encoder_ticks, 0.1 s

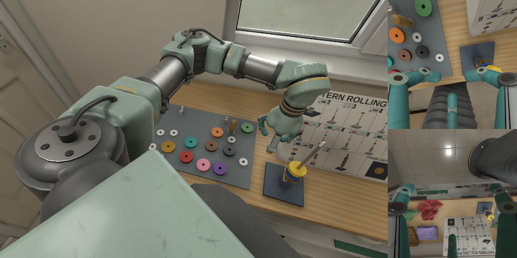R joints -13 128 21 106 -85 102 84, 385 -400 465, 0 0 -100, 0 100 0, 142, tips 0 -82 147, 71 41 147, -71 41 147. L joints 80 33 -87 103 -134 109 -3, 484 137 190, 0 0 -100, 78 -63 0, 45, tips 0 32 133, 26 -15 132, -26 -15 133. Torso joints 446. Base. Head 48 52. Camera 76 55 694, 40 45 -79, 74 -67 0
1904,3501,2289,3255,1081,3205,3005,142,0,-82,147,71,41,147,-71,41,147,2958,2421,1055,3225,525,3283,2010,45,0,32,133,26,-15,132,-26,-15,133,446,0,0,2048,2595,2645

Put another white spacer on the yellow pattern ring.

1903,3501,2289,3254,1081,3205,3005,142,0,-82,147,71,41,147,-71,41,147,2900,2476,1017,3253,504,3197,1914,42,0,31,134,22,-13,131,-23,-13,132,446,0,0,2048,2595,2645
